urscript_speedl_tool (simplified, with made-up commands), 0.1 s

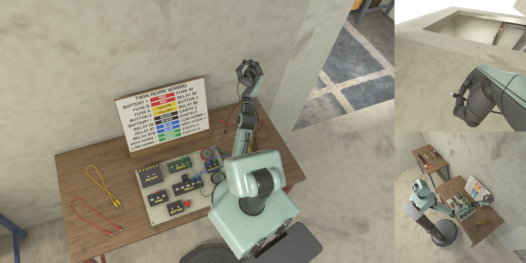R 229 987 1033, -52 -44 73, 81 0 58, 0, tips 22 42 129, 25 66 130, 8 54 76, -13 51 67. Base. Camera 1574, 2 83 56, 100 -3 0

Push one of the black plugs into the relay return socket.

speedl(in_tool([-0.060, -0.023, -0.039, 0.06, -0.08, 0.03]), a=5)
rq_move(255)
set_thumb([0.000, 0.000, 0.000])
set_index([0.000, 0.000, 0.000])
set_middle([0.000, 0.000, 0.000])
set_ring([0.000, 0.000, 0.000])
set_base([0.000, 0.000, 0.00])
